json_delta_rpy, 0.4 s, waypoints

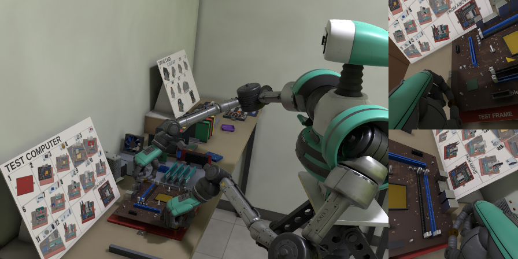R 584 -248 850, 2 2 -100, 80 60 3, 2, tips 17 34 106, 18 60 107, 6 43 72, -10 40 64, -21 39 57. L 451 21 850, 3 0 -100, -99 -10 -3, 3, tips 18 -34 106, 18 -61 108, 6 -43 71, -10 -40 64, -21 -39 58. Base. Camera 434 1057 1565, -1 -94 -35, -99 -3 10

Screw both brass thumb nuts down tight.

{"right": {"position": {"x": -1.8, "y": -0.6, "z": -1.1}, "rotation": {"roll": -0.1, "pitch": 0.0, "yaw": -20.6}, "grip": 0.00, "thumb": {"thumb_x": 2.8, "thumb_y": 20.3, "thumb_z": -12.3}, "index": {"index_x": 4.2, "index_y": -19.5, "index_z": -12.5}, "middle": {"middle_x": 0.0, "middle_y": 0.2, "middle_z": -4.7}, "ring": {"ring_x": 0.1, "ring_y": 0.1, "ring_z": -4.5}, "little": {"little_x": 0.5, "little_y": 0.0, "little_z": -2.7}}, "left": {"position": {"x": 1.0, "y": -0.2, "z": 0.1}, "rotation": {"roll": 0.1, "pitch": 0.0, "yaw": -25.7}, "grip": 0.00, "thumb": {"thumb_x": 1.3, "thumb_y": -11.4, "thumb_z": -5.7}, "index": {"index_x": 3.0, "index_y": 12.9, "index_z": -6.6}, "middle": {"middle_x": 0.0, "middle_y": 0.0, "middle_z": -4.5}, "ring": {"ring_x": 0.1, "ring_y": 0.0, "ring_z": -4.7}, "little": {"little_x": 1.0, "little_y": 0.0, "little_z": -3.0}}, "base": {"forward": -0.3, "left": -0.4, "turn_left": 0.0}}
